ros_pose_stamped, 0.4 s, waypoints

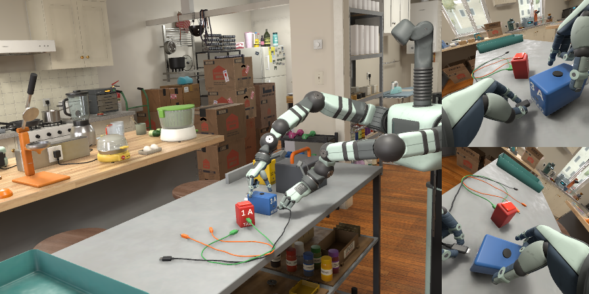R 667 -139 78, -10 22 -97, 98 18 -6, 53, tips 12 -5 105, 12 84 105, 5 36 63, -9 34 55. L 613 -59 36, 34 -50 -80, -84 -54 -2, 2, tips 14 -29 104, 13 -51 105, 5 -38 52, -8 -37 47. Base. Camera 1226 1292 573, -27 -94 -20, -95 29 -7
right_pose: {position: {x: 0.6675, y: -0.1387, z: 0.0778}, orientation: {x: -0.637, y: -0.760, z: -0.054, w: 0.111}}
right_gripper: {position: 0.0527}
right_thumb: {thumb_x: 0.0123, thumb_y: -0.0050, thumb_z: 0.1047}
right_index: {index_x: 0.0125, index_y: 0.0839, index_z: 0.1054}
right_middle: {middle_x: 0.0053, middle_y: 0.0365, middle_z: 0.0625}
right_ring: {ring_x: -0.0085, ring_y: 0.0336, ring_z: 0.0552}
left_pose: {position: {x: 0.6129, y: -0.0593, z: 0.0361}, orientation: {x: 0.831, y: -0.456, z: 0.285, w: 0.146}}
left_gripper: {position: 0.0024}
left_thumb: {thumb_x: 0.0140, thumb_y: -0.0292, thumb_z: 0.1045}
left_index: {index_x: 0.0130, index_y: -0.0505, index_z: 0.1053}
left_middle: {middle_x: 0.0053, middle_y: -0.0377, middle_z: 0.0524}
left_ring: {ring_x: -0.0083, ring_y: -0.0367, ring_z: 0.0468}
base: {forward: 0.0000, left: 0.0000, turn_left: 0.000}

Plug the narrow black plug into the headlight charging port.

right_pose: {position: {x: 0.6694, y: -0.1383, z: 0.0481}, orientation: {x: -0.485, y: -0.857, z: -0.081, w: 0.155}}
right_gripper: {position: 0.0520}
right_thumb: {thumb_x: 0.0123, thumb_y: -0.0049, thumb_z: 0.1048}
right_index: {index_x: 0.0125, index_y: 0.0838, index_z: 0.1055}
right_middle: {middle_x: 0.0053, middle_y: 0.0365, middle_z: 0.0624}
right_ring: {ring_x: -0.0085, ring_y: 0.0328, ring_z: 0.0552}
left_pose: {position: {x: 0.6126, y: -0.0595, z: 0.0363}, orientation: {x: 0.831, y: -0.455, z: 0.285, w: 0.146}}
left_gripper: {position: 0.0000}
left_thumb: {thumb_x: 0.0150, thumb_y: -0.0382, thumb_z: 0.1016}
left_index: {index_x: 0.0140, index_y: -0.0415, index_z: 0.1022}
left_middle: {middle_x: 0.0052, middle_y: -0.0378, middle_z: 0.0524}
left_ring: {ring_x: -0.0083, ring_y: -0.0368, ring_z: 0.0468}
base: {forward: -0.0001, left: -0.0001, turn_left: 0.000}
